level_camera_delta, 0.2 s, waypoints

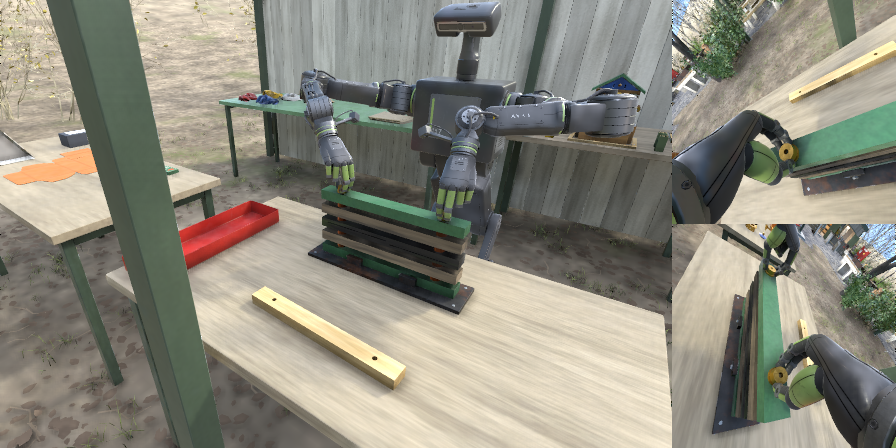R 15 387 999, 0 100 1, 44 0 -90, 18, tips 15 31 123, 24 65 125, 6 63 125, -10 43 56, -22 42 51. L 264 388 824, 0 100 0, 39 0 92, 19, tips 14 -31 124, 24 -64 125, 6 -64 125, -10 -43 56, -22 -42 51. Base. Camera 1399, 0 45 89, 100 0 0

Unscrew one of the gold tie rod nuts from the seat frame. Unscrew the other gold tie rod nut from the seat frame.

R503500502501456499485t503520493i498489497m499488495r500500500l501499500 L499500499500458500485t506481494i498508498m500507498r499500500l501501501 B500500500
